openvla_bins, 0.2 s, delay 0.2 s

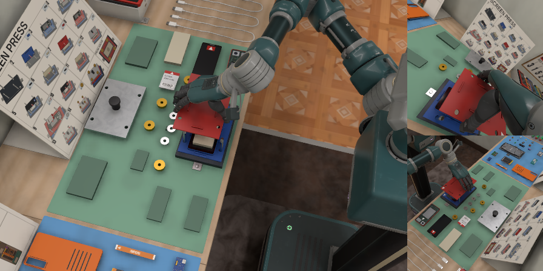R -4 -54 1112, -3 49 87, -97 -24 10, 96, tips 15 -17 120, 21 113 120, 4 113 122, -12 114 118, -29 104 103. Base. Camera 1051, 2 -49 -87

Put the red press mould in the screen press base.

129 131 130 128 128 128 255 128 128 128 128 128 128 128 128 128 128 128 128 128 128 128 128 128 128
